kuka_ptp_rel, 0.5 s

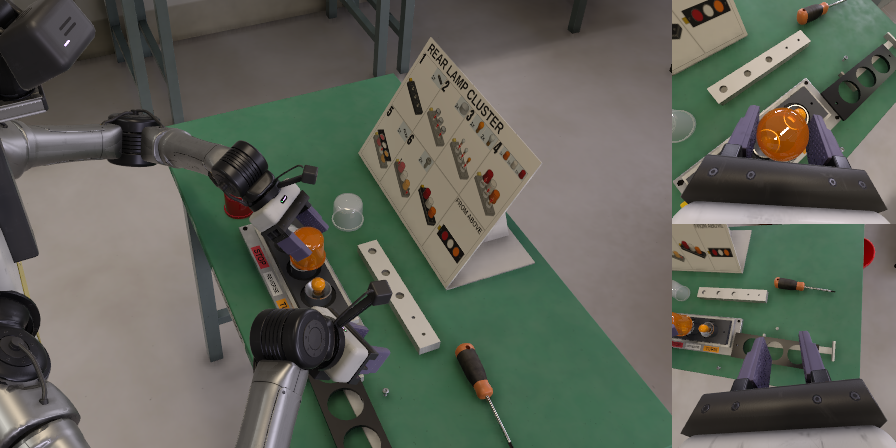R joints 53 70 -38 129 -118 74 39, 499 -328 1061, 70 16 -70, 22 -97 0, 36. L joints 57 27 -60 110 -132 66 22, 551 -3 949, 49 -57 -66, -76 -65 0, 57. Torso joints 278. Base. Camera 169 -932 1979, 30 65 -70, 91 -41 1

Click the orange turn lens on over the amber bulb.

R: PTP_REL {A1 0.00, A2 -0.04, A3 -0.02, A4 -0.07, A5 -0.04, A6 -0.03, A7 -0.05}
L: PTP_REL {A1 -1.03, A2 -4.76, A3 -2.47, A4 -4.61, A5 -1.29, A6 -3.21, A7 -3.17}
L: GRIP(44.2)
